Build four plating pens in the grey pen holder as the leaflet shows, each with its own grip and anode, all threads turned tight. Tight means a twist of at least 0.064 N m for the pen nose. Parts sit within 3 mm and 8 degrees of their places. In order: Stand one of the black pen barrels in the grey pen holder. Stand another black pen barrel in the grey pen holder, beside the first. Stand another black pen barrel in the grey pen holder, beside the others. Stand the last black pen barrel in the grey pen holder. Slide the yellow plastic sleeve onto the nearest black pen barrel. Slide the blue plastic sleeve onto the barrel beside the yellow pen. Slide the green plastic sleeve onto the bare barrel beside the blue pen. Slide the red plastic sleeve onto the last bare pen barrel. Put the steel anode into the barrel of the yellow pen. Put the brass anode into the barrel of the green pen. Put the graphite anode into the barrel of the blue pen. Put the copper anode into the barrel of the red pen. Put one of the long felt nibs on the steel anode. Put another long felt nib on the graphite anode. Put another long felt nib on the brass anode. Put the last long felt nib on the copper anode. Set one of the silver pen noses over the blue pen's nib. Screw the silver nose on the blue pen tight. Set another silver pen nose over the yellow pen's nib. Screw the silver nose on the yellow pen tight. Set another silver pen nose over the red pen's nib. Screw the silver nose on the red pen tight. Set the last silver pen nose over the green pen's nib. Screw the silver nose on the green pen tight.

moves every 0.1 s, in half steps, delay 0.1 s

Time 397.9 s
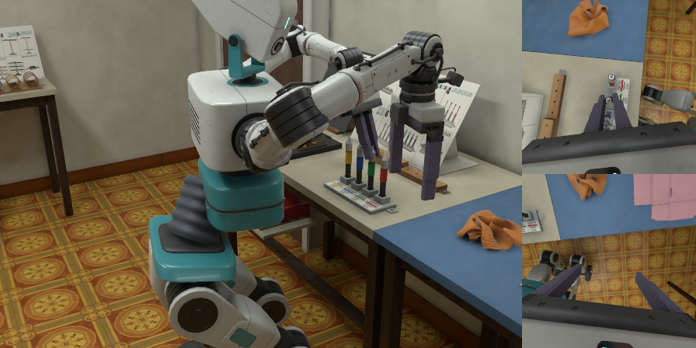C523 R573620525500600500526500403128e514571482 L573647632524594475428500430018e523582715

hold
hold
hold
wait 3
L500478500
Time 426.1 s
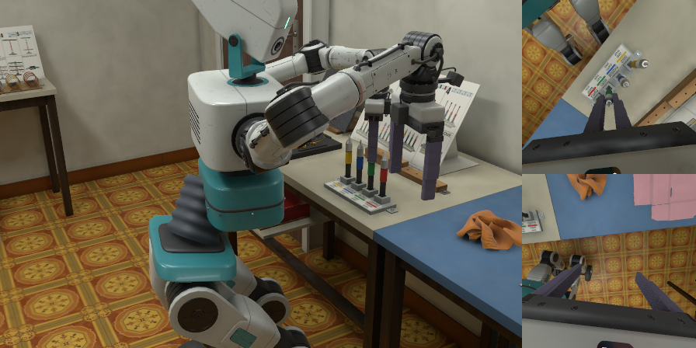C523 R573620525500600500526500403128e514571482 L572648632500600500519500598018e538592698

hold
hold
hold
hold
L500478500
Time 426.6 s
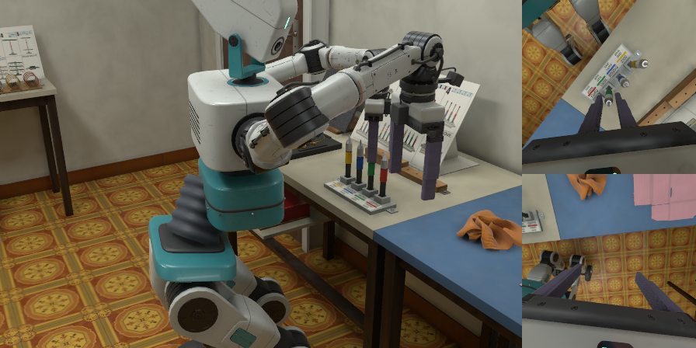C523 R573620525500600500526500403128e514571482 L572648632500600500520500598030e538592698

L498452498
L487430492500502500503
L474420486502500500510e486440486
L452428474e484438484
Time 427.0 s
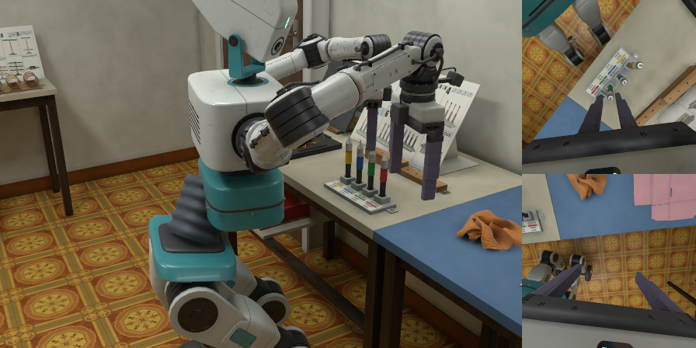C523 R573620525500600500526500403128e514571482 L570637631500600500520500598031e537587697

L434444463500500500500e482444484
L430466459e482448484
L434484465e486462486
L450496473
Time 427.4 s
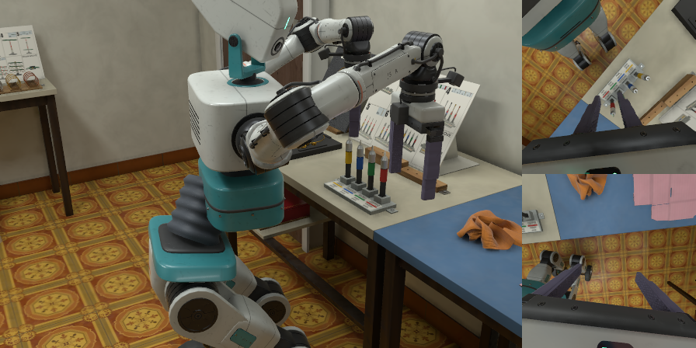C523 R573620525500600500526500403128e514571482 L557626623501600500520499598040e533574694

L465498481
L482500490
L495500497
hold
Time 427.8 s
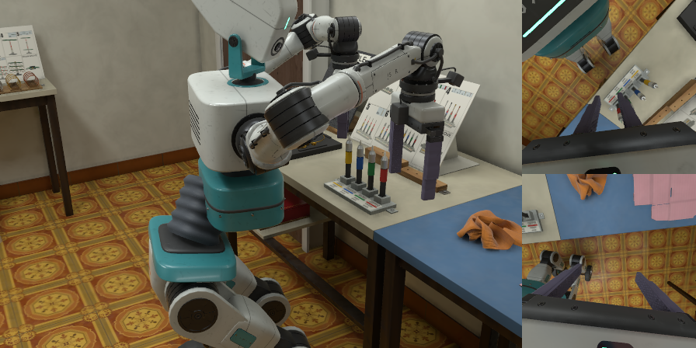C523 R573620525500600500526500403128e514571482 L550626620500600500520500598040e532571692

hold
hold
hold
hold
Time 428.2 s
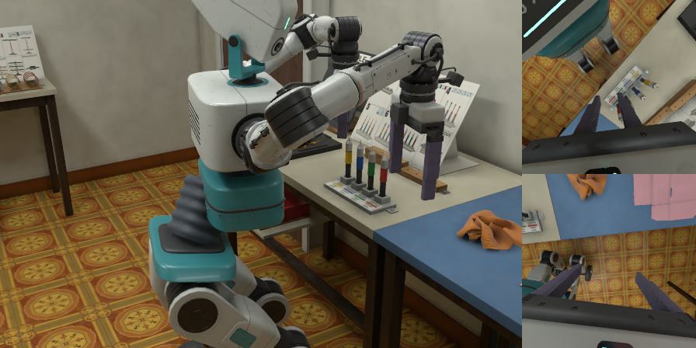C523 R573620525500600500526500403128e514571482 L550626620500600500520500598040e532571692

hold
hold
hold
hold
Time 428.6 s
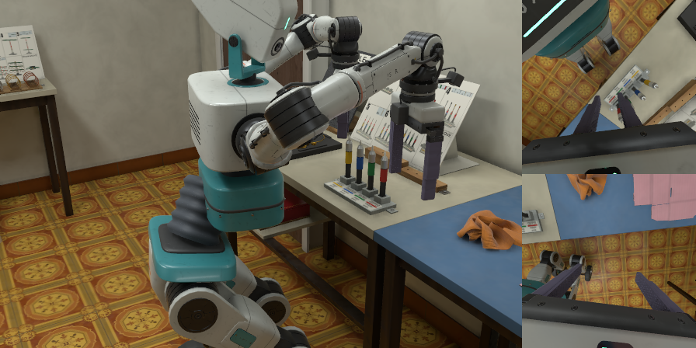C523 R573620525500600500526500403128e514571482 L550626620500600500520500598040e532571692

done
